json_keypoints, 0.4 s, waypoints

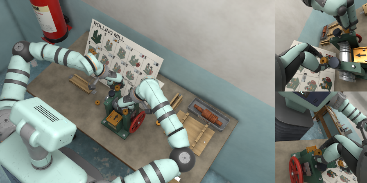R 432 -57 205, -1 0 -100, -59 81 1, 10, tips 12 23 104, 13 54 105, 6 38 53. L 504 45 205, 0 0 -100, -68 73 0, 9, tips 13 -24 104, 13 -55 105, 5 -37 53. Base. Camera 16 -444 1335, 40 31 -86, 60 -80 -1
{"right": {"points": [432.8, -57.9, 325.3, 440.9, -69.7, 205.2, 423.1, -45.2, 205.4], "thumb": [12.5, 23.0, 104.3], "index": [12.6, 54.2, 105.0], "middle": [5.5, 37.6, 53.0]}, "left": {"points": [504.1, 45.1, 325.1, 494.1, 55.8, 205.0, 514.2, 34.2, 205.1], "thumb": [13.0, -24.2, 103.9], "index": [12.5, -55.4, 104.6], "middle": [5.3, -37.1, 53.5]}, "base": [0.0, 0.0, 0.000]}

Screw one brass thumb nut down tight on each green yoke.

{"right": {"points": [432.3, -57.8, 314.7, 437.4, -65.5, 194.6, 425.7, -49.2, 194.8], "thumb": [13.8, 39.6, 99.4], "index": [14.7, 38.9, 99.8], "middle": [5.5, 37.7, 52.9]}, "left": {"points": [502.8, 46.0, 314.3, 496.0, 53.1, 194.3, 509.6, 38.5, 194.3], "thumb": [14.7, -38.4, 99.4], "index": [14.6, -40.6, 99.9], "middle": [5.3, -37.2, 53.5]}, "base": [-0.1, -0.1, 0.000]}
